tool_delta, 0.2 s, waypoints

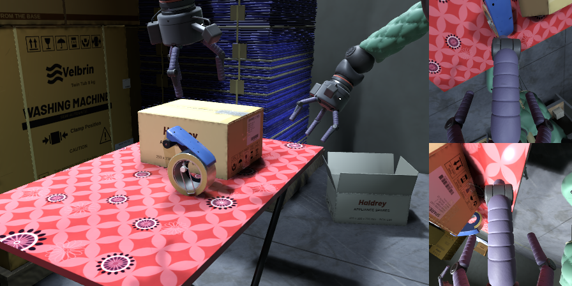R 252 285 1047, -58 79 -18, 79 60 10, 102. L -42 117 792, 16 97 19, 41 -24 88, 102. Camera 392, 0 29 96, 100 0 0

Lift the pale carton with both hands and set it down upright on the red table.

R520501510522501512501 L521551513491501482500
